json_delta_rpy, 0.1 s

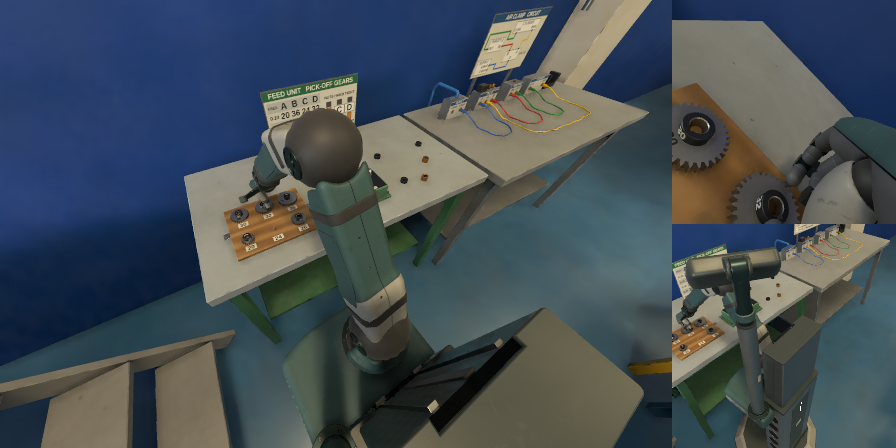R 623 58 873, 0 2 -100, 100 5 0, 20, tips 16 22 106, 17 71 107, 6 44 74. Base. Camera 5 133 1462, 53 -33 -78, -53 -85 0

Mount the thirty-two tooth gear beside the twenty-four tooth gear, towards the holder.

{"arm": {"position": {"x": 0.3, "y": 0.4, "z": -4.2}}}
